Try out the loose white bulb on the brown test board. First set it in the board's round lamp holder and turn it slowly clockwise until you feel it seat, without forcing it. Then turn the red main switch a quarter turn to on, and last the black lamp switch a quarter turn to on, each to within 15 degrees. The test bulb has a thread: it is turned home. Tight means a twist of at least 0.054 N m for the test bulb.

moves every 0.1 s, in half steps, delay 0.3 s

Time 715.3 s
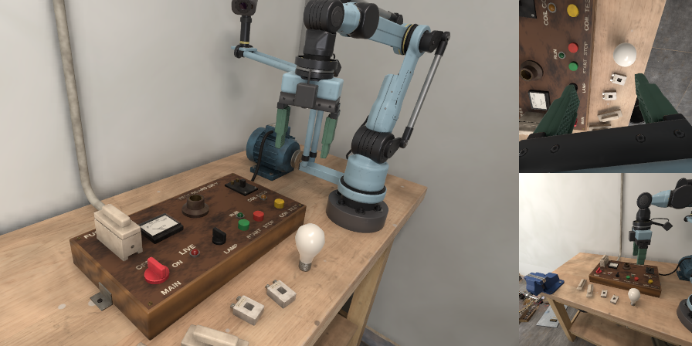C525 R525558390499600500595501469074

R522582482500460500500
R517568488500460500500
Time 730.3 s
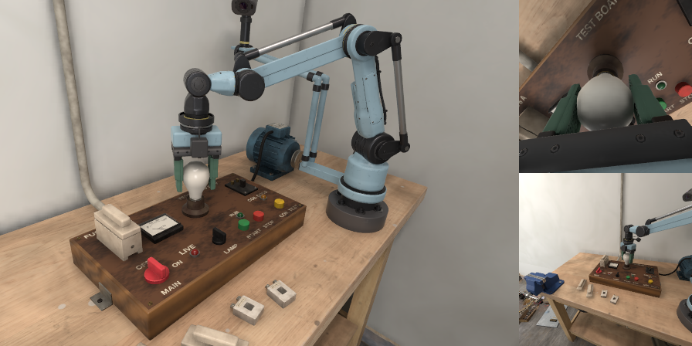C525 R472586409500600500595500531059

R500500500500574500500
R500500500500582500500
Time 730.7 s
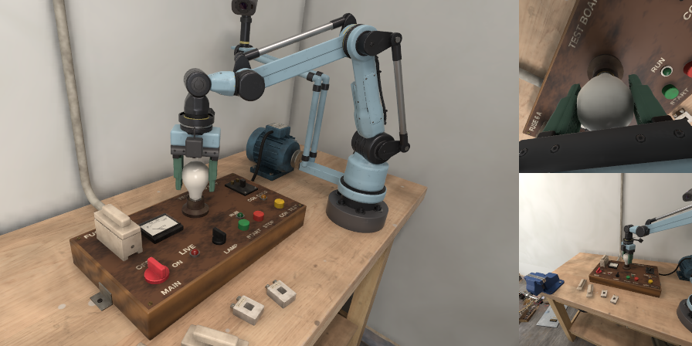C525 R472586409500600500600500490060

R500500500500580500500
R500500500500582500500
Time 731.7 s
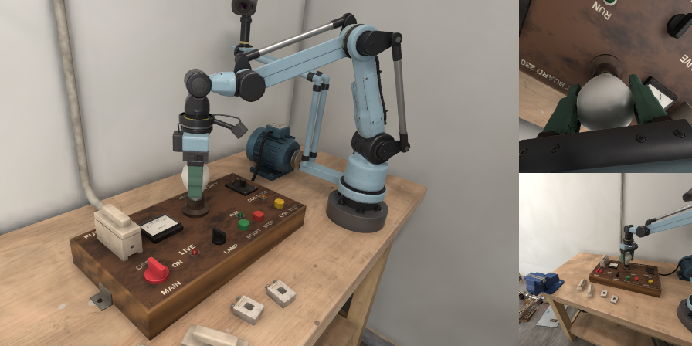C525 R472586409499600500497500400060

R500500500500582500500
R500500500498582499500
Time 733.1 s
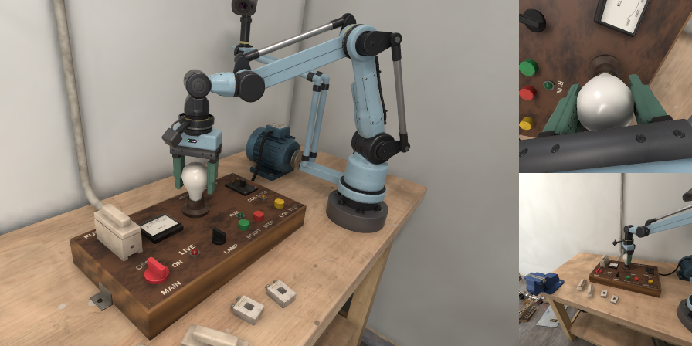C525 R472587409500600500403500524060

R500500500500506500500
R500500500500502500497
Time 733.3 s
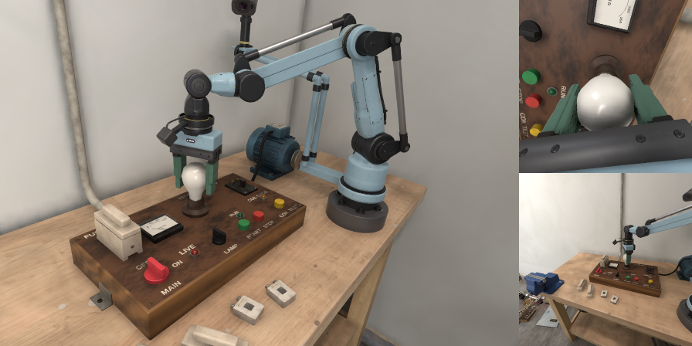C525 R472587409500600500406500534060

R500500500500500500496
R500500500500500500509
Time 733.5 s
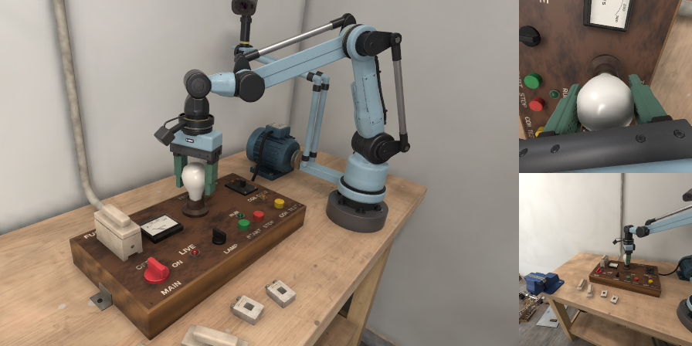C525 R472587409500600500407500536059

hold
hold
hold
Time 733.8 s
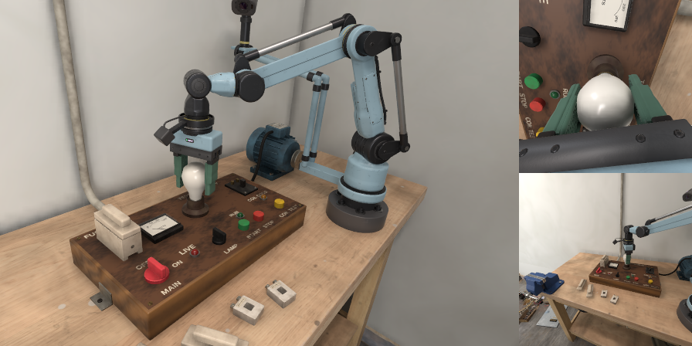C525 R472587409500600500407500536060

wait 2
R500500500500512500500
R500500500500522500500
R500500500500528500500
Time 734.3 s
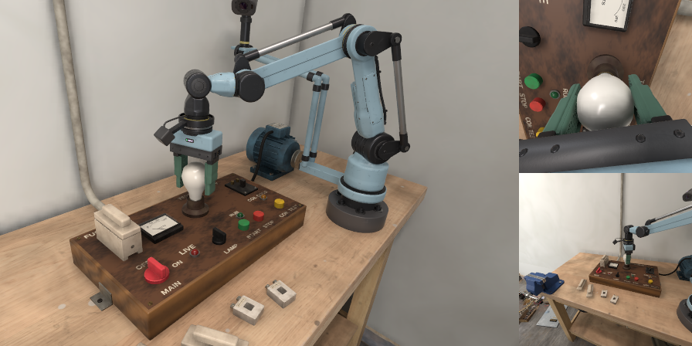C525 R472587409500600500407500536059

R500500500500530500500
R501500503500520500500
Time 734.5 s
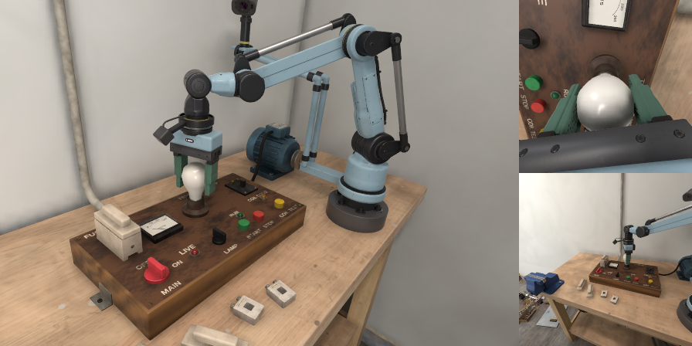C525 R472587409500600500409500542060

hold
hold
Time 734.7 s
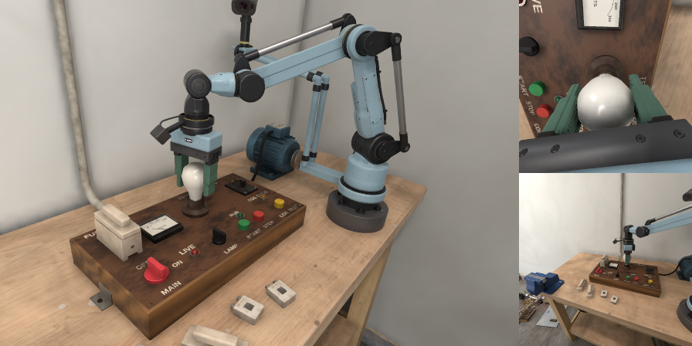C525 R472587409500600500414500552060

R500500500500500500517
hold
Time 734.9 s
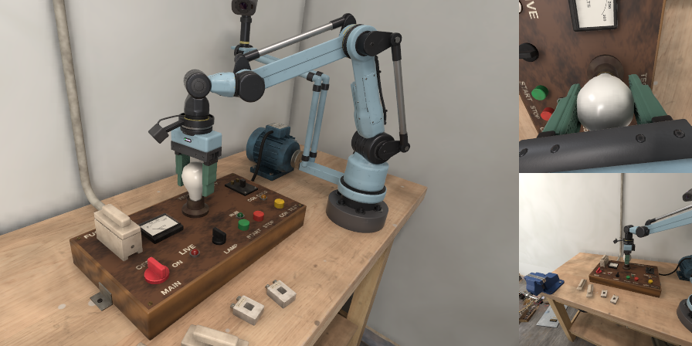C525 R472587409500600500416500554059

hold
hold
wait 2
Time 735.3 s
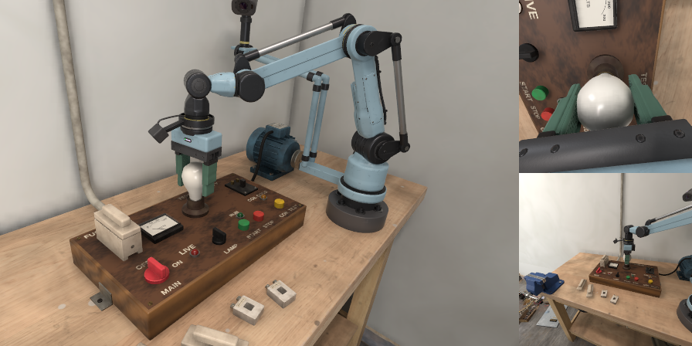C525 R472587409500600500416500554059

hold
hold
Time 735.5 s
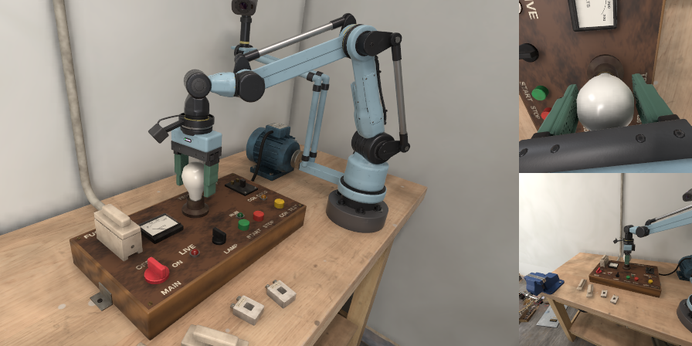C525 R472587409500600500416500554076

R500480500500490500500
R500456500500476500500
R500430496500460500500
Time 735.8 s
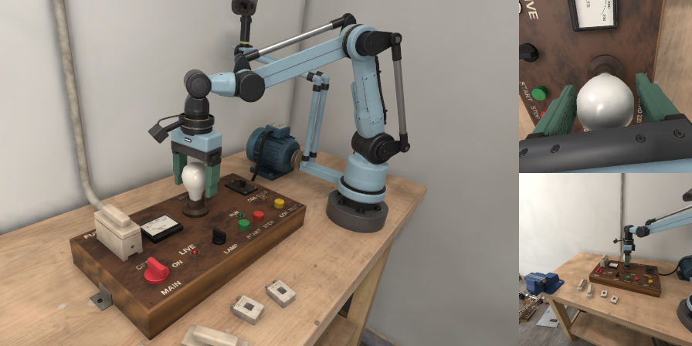C525 R472587409500600500416500554076

R497416483500450500460
R492434447500444500460
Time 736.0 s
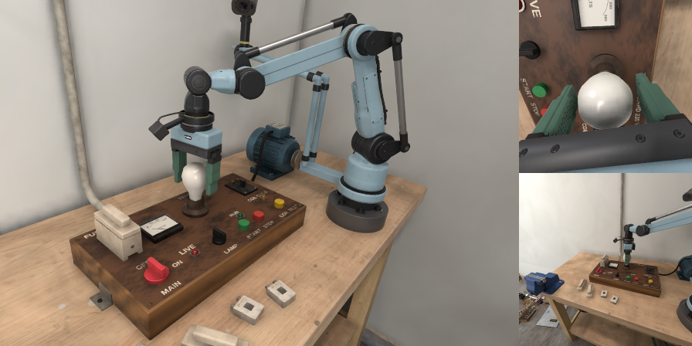C525 R472582409500600500412500547076

R487470413500442500460
R485500395500442500500
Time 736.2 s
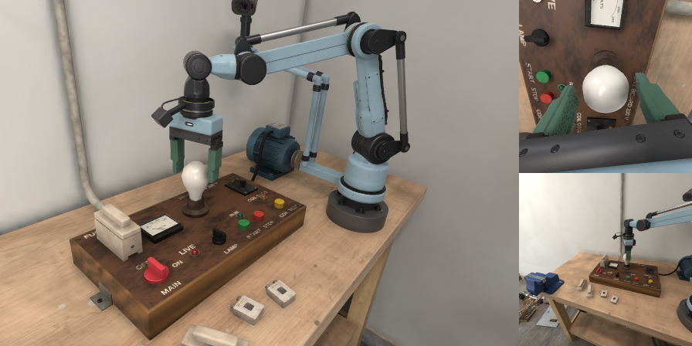C525 R472573408500600500405500531076

R483516389500444500500
R483524389500444500460
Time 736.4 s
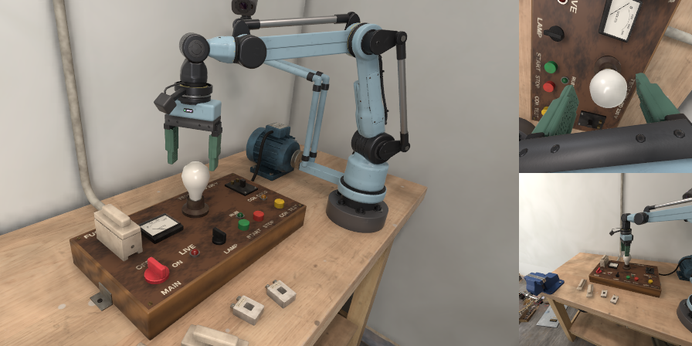C525 R471570399500600500401500510076

R481526388500444500473
R482532391497444501500
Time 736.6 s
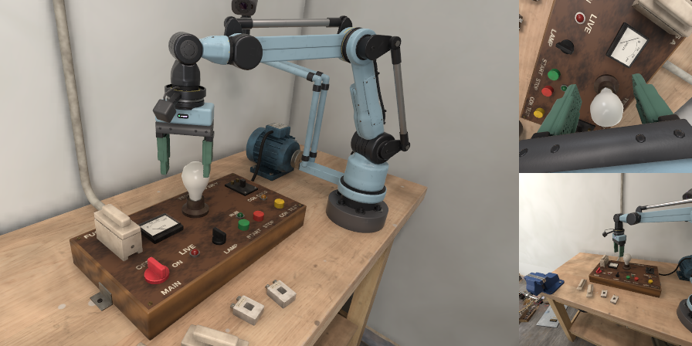C525 R469571388500600501401500490054

R484542396497444501500
R488562419497444501500
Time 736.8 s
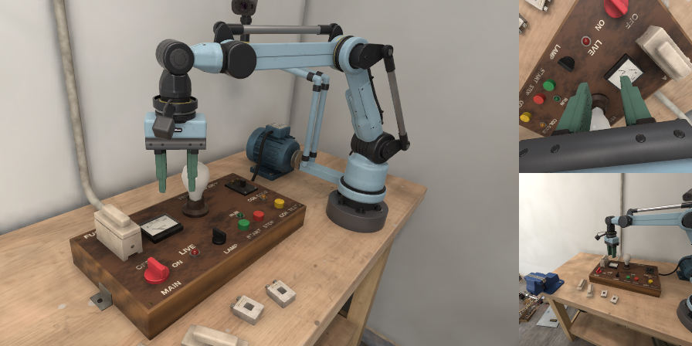C525 R467574376500600501405501469036

R491578445500446500500
R494580471500454500500
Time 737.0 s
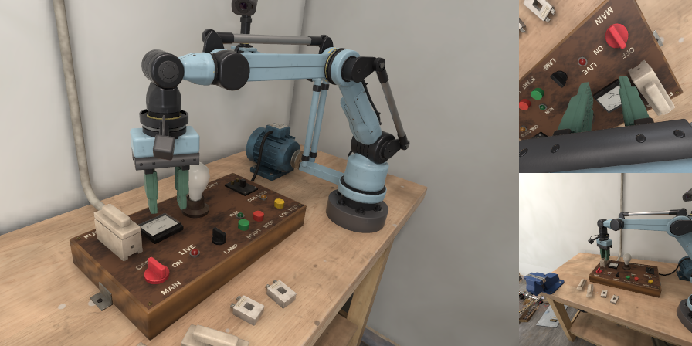C525 R466578365500600500413500450027

R497568488500466500500
R499548497
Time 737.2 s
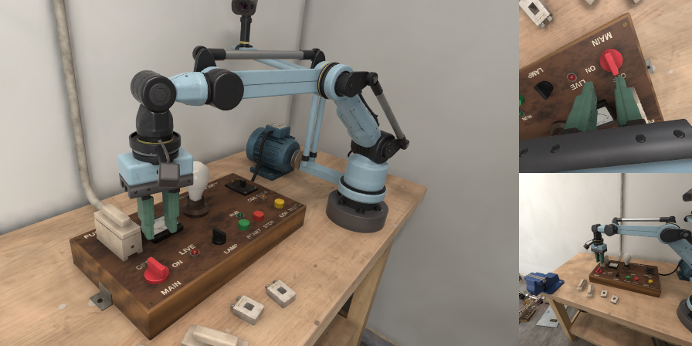C525 R465586359500600500425500434027

R500530500498494499482
R500514500
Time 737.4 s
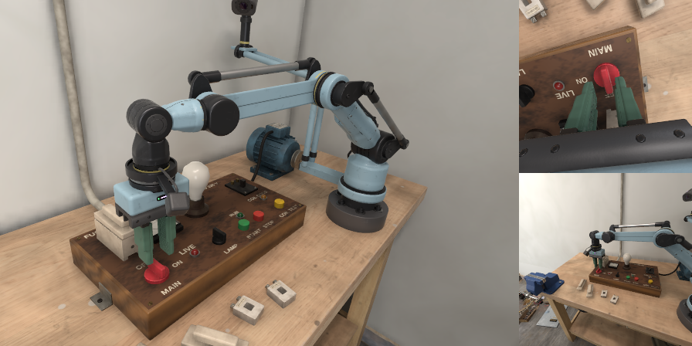C525 R465593357500600501434500425027

hold
hold
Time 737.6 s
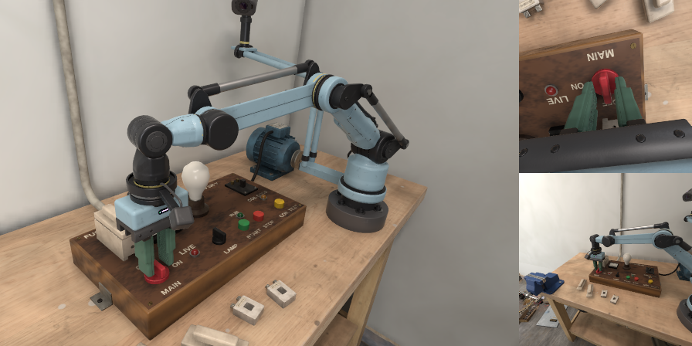C525 R465597357500600500436500423027

R500500500
R500500500500500500497
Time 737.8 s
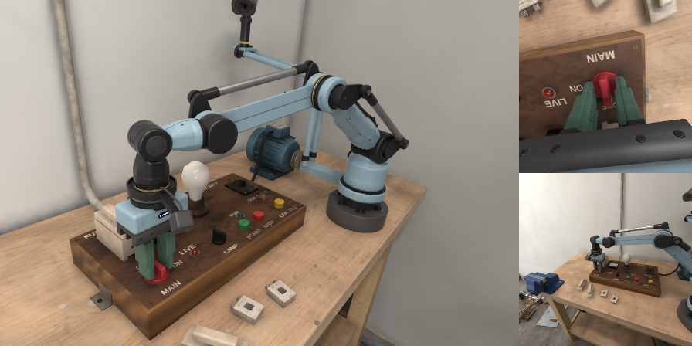C525 R465597357500600500436500423014

hold
hold
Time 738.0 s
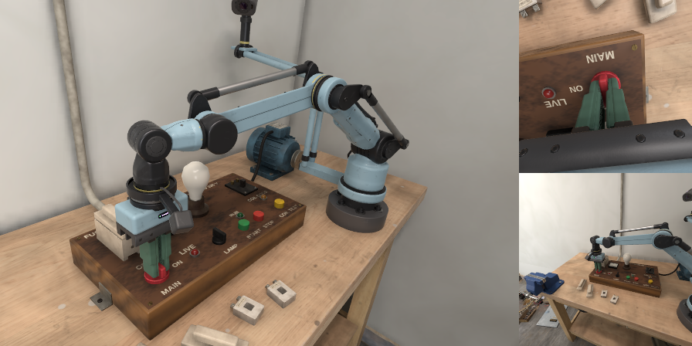C525 R465597357500600500436500423010

R500500500502524501505
R500500500502552501500
R500500500500578500500
R500500500500594500500
R500500500502604501500
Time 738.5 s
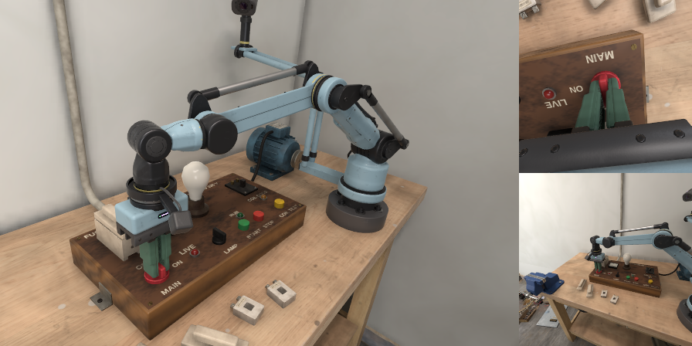C525 R465597357500600500428500431010

R500500500502606501500
R500500500500606500500
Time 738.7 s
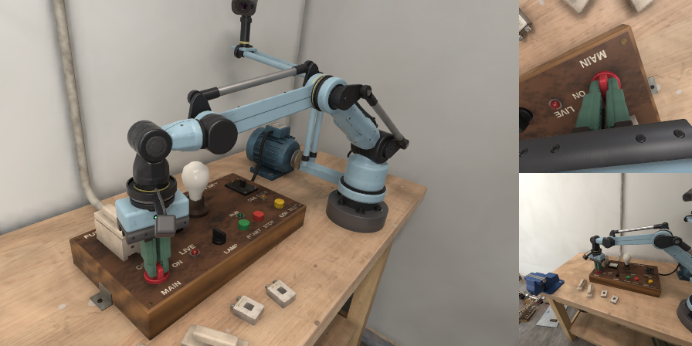C525 R465597357500600500410500455010

R500500500500600500500
R500500500500582500500
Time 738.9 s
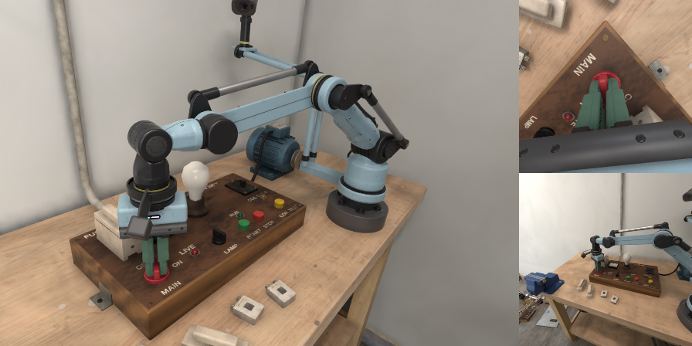C525 R465597357500600500400500492010

R500500500500560500517
R500500500500532500500
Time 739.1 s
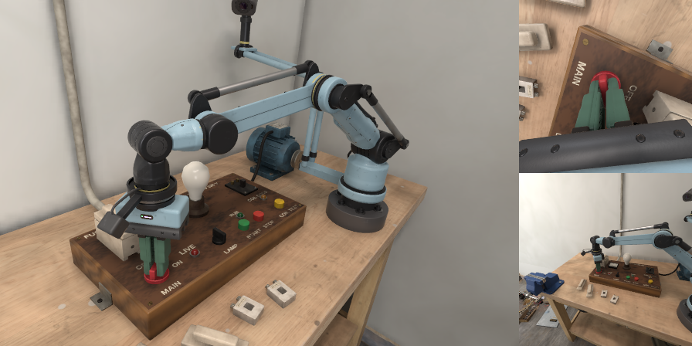C525 R465597357500600500404500529010

R500500500500512500500
hold
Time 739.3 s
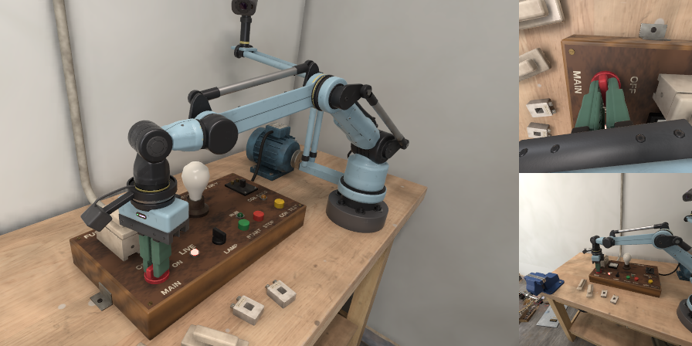C525 R465597357500600500416500554010

hold
hold
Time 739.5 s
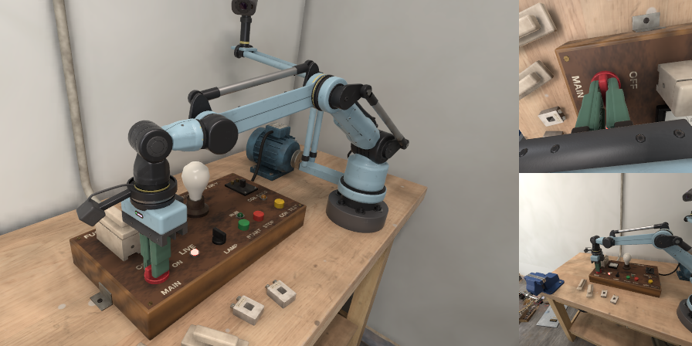C525 R465597357500600500421500562010

hold
hold
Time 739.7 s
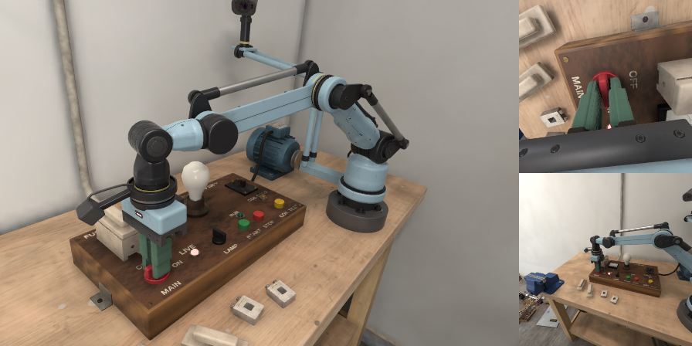C525 R465597357500600500422500562027

R500492500
R499482502
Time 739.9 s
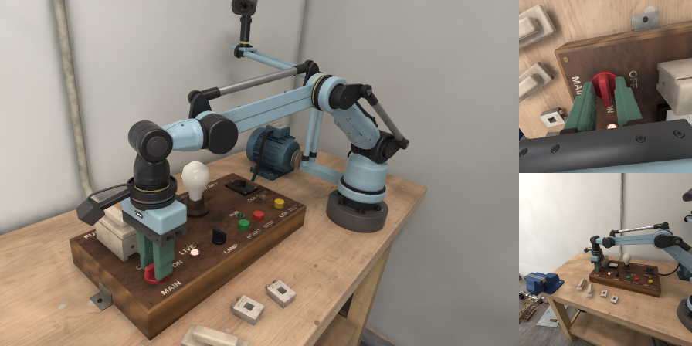C525 R465597357500600500422500562027

R503470504
R507462508500496500500
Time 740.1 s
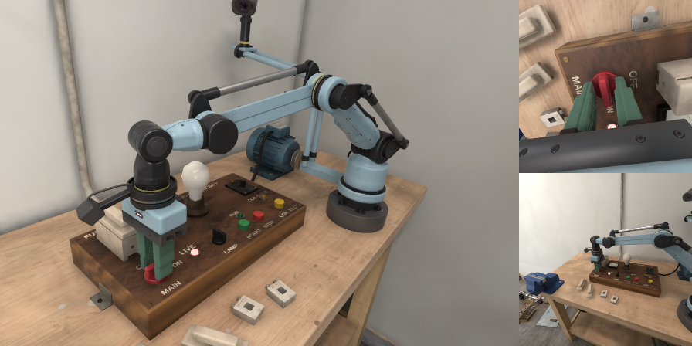C525 R465597357500600500422500562027

R519462520500482500500
R532468535500464500500
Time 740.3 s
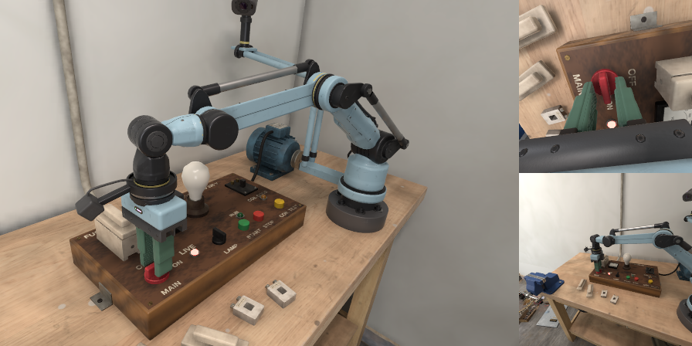C525 R465594357500600500422500562027

R541482544500442500500
R545494549500426500500
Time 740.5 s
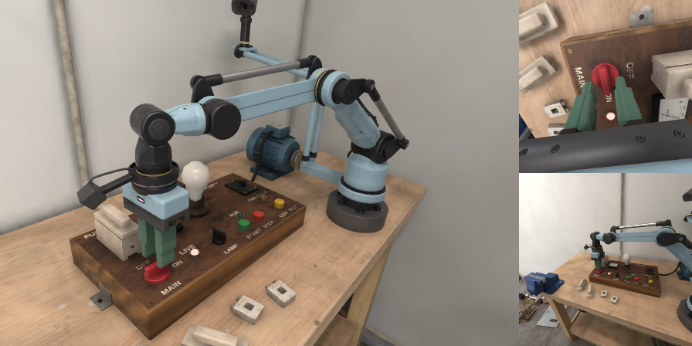C525 R466590359500600500418500558027

R546500551503418499500
R546500551503416499500
